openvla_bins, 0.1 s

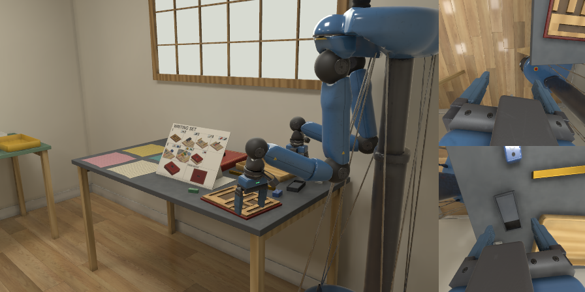R 373 114 1805, 2 97 25, -83 -12 55, 80. L 107 214 1308, -7 93 37, 82 -16 55, 94. Base. Camera 654, -2 -97 -25

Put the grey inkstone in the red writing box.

130 128 129 128 125 127 217 128 128 128 128 128 128 255 128 128 128
